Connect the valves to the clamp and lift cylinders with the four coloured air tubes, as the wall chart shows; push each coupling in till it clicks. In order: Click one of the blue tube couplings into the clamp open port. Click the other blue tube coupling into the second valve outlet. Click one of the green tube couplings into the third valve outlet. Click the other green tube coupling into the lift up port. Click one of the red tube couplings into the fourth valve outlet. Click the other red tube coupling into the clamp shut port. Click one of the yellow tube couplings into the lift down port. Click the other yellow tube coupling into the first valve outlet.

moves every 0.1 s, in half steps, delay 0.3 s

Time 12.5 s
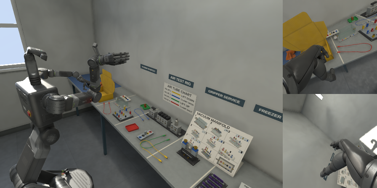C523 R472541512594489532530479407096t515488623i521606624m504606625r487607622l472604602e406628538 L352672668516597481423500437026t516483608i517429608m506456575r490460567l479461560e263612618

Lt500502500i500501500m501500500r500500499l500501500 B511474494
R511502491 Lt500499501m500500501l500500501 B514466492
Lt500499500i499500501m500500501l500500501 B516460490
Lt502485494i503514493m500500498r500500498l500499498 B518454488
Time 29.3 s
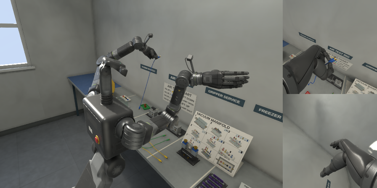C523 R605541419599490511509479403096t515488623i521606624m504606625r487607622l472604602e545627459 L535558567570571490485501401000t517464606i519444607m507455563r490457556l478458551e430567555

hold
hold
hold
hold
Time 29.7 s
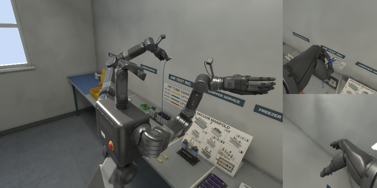C523 R620542411599490511508479403096t515488623i521606624m504606625r487607622l472604602e559627452 L551559559569572490485501401000t517464606i519444607m507455563r490457556l478458551e444567549

hold
L516498488
hold
hold
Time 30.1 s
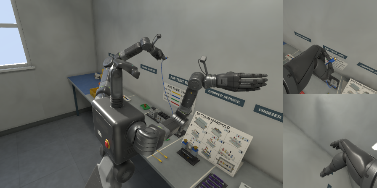C523 R615540413599489511508479403096t515488623i521606624m504606625r487607622l472604602e558627453 L546558562570571490485501401000t517464606i519444607m507455563r490457556l478458551e444567549

hold
hold
hold
hold
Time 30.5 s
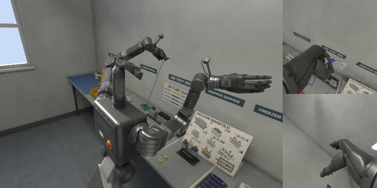C523 R617541412599490511508479403096t515488623i521606624m504606625r487607622l472604602e558627452 L548558561570571490485501401000t517464606i519444607m507455563r490457556l478458551e444567549

hold
hold
hold
hold
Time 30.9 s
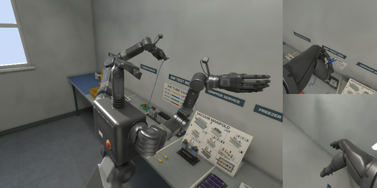C523 R617541413599490511508479403096t515488623i521606624m504606625r487607622l472604602e558627452 L548558561570571490485501401000t517464606i519444607m507455563r490457556l478458551e444567549

hold
hold
hold
hold
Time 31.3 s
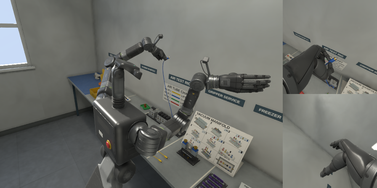C523 R617541413599490511508479403096t515488623i521606624m504606625r487607622l472604602e558627452 L548558561570571490485501401000t517464606i519444607m507455563r490457556l478458551e444567549

hold
hold
hold
hold
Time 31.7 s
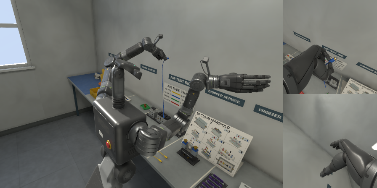C523 R617541413599490511508479403096t515488623i521606624m504606625r487607622l472604602e558627452 L548558561570571490485501401000t517464606i519444607m507455563r490457556l478458551e444567549

hold
hold
hold
hold
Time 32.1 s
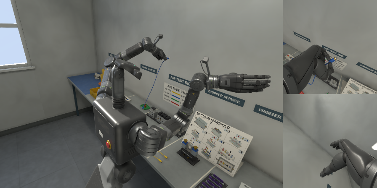C523 R617541413599490511508479403096t515488623i521606624m504606625r487607622l472604602e558627452 L548558561570571490485501401000t517464606i519444607m507455563r490457556l478458551e444567549

hold
hold
hold
hold
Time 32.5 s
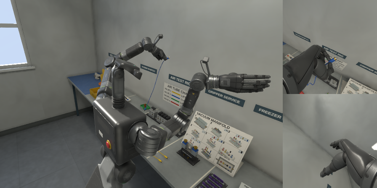C523 R617541413599490511508479403096t515488623i521606624m504606625r487607622l472604602e558627452 L548558561570571490485501401000t517464606i519444607m507455563r490457556l478458551e444567549

hold
hold
hold
hold
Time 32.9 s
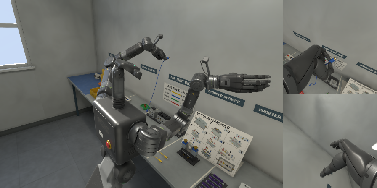C523 R617541413599490511508479403096t515488623i521606624m504606625r487607622l472604602e558627452 L548558561570571490485501401000t517464606i519444607m507455563r490457556l478458551e444567549

hold
hold
L498522497
L499548498
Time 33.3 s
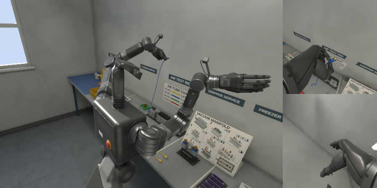C523 R617541413599490511508479403096t515488623i521606624m504606625r487607622l472604602e558627452 L548558561570571490485501401000t517464606i519444607m507455563r490457556l478458551e444567549

L498580501
L498598501
L497610502e469546522
L494608501e471542518
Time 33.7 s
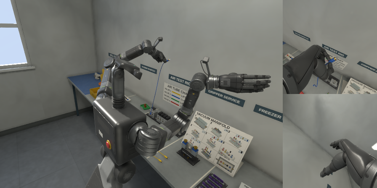C523 R617541412599490511508479403096t515488623i521606624m504606625r487607622l472604602e558627452 L548565561570571490485501401000t517464606i519444607m507455563r490457556l478458551e443569550

L488608502501498502500e470544517
L482608505499494503500e475546516
L473606509500490504500e470542512
L463600512498486505500
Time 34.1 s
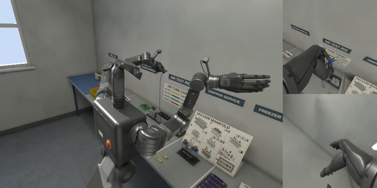C523 R617541413599490511508479403096t515488623i521606624m504606625r487607622l472604602e558627452 L547587562570571490485501401000t517464606i519444607m507455563r490457556l478458551e437578555

L453596515499484507500
L448592518499482507500
L445592520500480509500
L443590521500480509500e466532501
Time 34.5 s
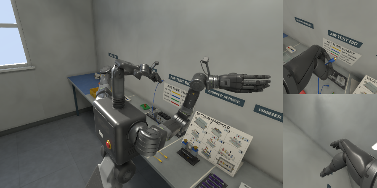C523 R617541413599490511508479403096t515488623i521606624m504606625r487607622l472604602e558628452 L541608565568573495493500400000t517464606i519444607m507455563r490457556l478458551e431587557

L444590518500480509500e469526499
L445590520500480509500
L448592522498480508500
L453594527498480508500
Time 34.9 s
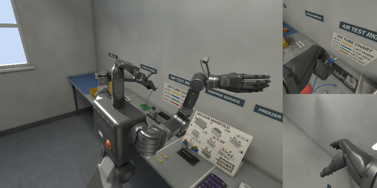C523 R617541413599490511508479403096t515488623i521606624m504606625r487607622l472604602e558627452 L530627570564576504506500400000t517464606i519444607m507455563r490457556l478458551e425595558

L461594529498480508500
L469596534499480510500
L479596540498480508500e522514506
L485596543498480508500
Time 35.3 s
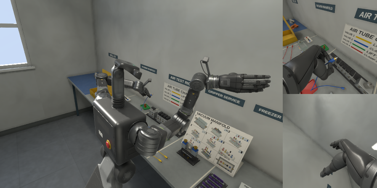C523 R617541412599490511508479403096t515488623i521606624m504606625r487607622l472604602e558627452 L520647576559580512520500402000t517464606i519444607m507455563r490457556l478458551e420601558

L487596546498480508500t502486493i503513492
L489598545498480508500t502484490i503516489
Re499500498 L490596547497480506500t503481488i504518487e539538508
L489594545497480506500t503478486i505520485e538540506
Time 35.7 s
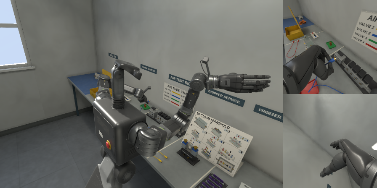C523 R617541412599490511508479403096t515488623i521606624m504606625r487607622l472604602e559628452 L515667584552583518533499406000t517464606i519444607m507455563r490457556l478458551e423605559

L487596546497480506500t504476483i505522482e544536505
L489596545499480507500t504474481i506524480e548544503
L491594544499480507500t504473480i506526479e546552499
L492592543497480506500e551550497
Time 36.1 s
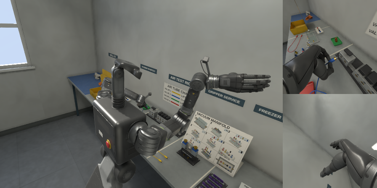C523 R617541413599490511508479403096t515488623i521606624m504606625r487607622l472604602e559627452 L513687595545586522546499411000t518464605i519445607m507455563r490457556l478458551e431612561

L505584541498486504500
L517570534499492503500
L523550524501496502500
L521530516
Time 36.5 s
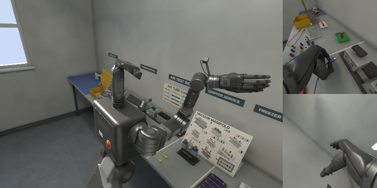C523 R617541413599490511508479403096t515488623i521606624m504606625r487607622l472604602e559627452 L511707604538589526558500418000t518463606i519444608m507455563r490457556l478458551e441622561

L511514507
Lt504476483i506525482m500499499
Lt503479487i505521486m500499498r500499498l500499499
Lt502483490i504518489l500499498
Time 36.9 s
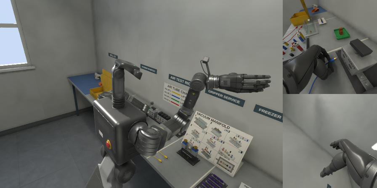C523 R617541413599490511508479403096t515488623i521606624m504606625r487607622l472604602e559627452 L515717610536589527560500420000t518463606i519444608m507455563r490457556l478458551e451629559

Lt501486492i503515491l500500499
L501496497r499500500
hold
L502496499m500500501r500500501l501500501
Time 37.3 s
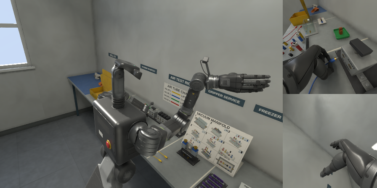C523 R616541413599489511508479403096t515488623i521606624m504606625r487607622l472604602e559627452 L515717610536589527560500420000t518464606i519445608m507454561r490456554l478457549e452629559

hold
hold
hold
L505492502495502507500
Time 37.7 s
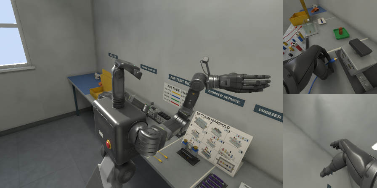C523 R617541413599490511508479403096t515488623i521606624m504606625r487607622l472604602e559627452 L515717610536589527560500420000t517464606i519445608m507454561r490456555l478458550e452629559

L512488505489504513500
L517484509487504517500
L514486508488504516500
L509490504493502511500
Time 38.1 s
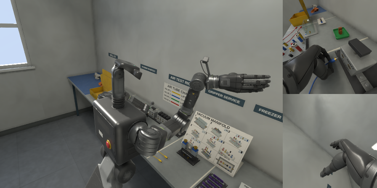C523 R617541413599490511508479403096t515488623i521606624m504606625r487607622l472604602e559627452 L516717610534591525559500419000t517464606i519445608m507454562r490456555l478457550e452629559

L504494500
hold
hold
hold
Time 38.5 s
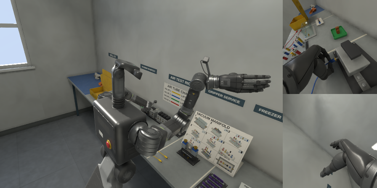C523 R617541413599490511508479403096t515488623i521606624m504606625r487607622l472604602e559627452 L518715612526595518557500418000t517464606i519445608m507454562r490456555l478457550e457628558

hold
hold
L496498498
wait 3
L502496499
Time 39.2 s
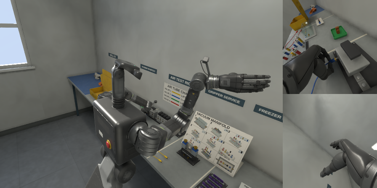C523 R617541413599490511508479403096t515488623i521606624m504606625r487607622l472604602e559627452 L518715612526595518557500418000t517464606i519445608m507454562r490456555l478457550e458628558

L504496500
L505496502
hold
L503498501
L505498502
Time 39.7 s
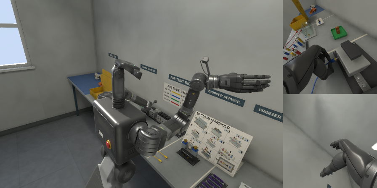C523 R617541413599490511508479403096t515488623i521606624m504606625r487607622l472604602e559627452 L518715612526595518557500418000t517464606i519445608m507454562r490456555l478457550e458628558

L506496503
L508496502t504482489i504518488m500501501
Lt505479487i504520486
Lt506477485i505522484
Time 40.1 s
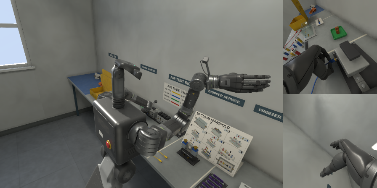C523 R617541412599490511508479403096t515488623i521606624m504606625r487607622l472604602e559627452 L519716613526595518558500418000t516464606i519445608m507454562r490456555l478457550e459629558

Lt506474482i506524481
Lt507472479i507526478
Lt507471478i507527477
hold
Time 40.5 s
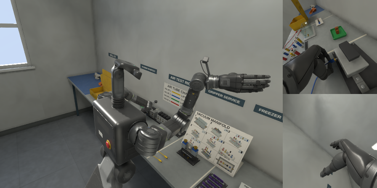C523 R617541412599490511508479403096t515488623i521606624m504606625r487607622l472604602e559628452 L519716613526595518558500418000t516464606i519445608m507455563r490456555l478457550e459629558

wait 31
L506490499500498500500
L508488498500494500500e515490498
L510486497500492500500e517492497
L510486497500492500500
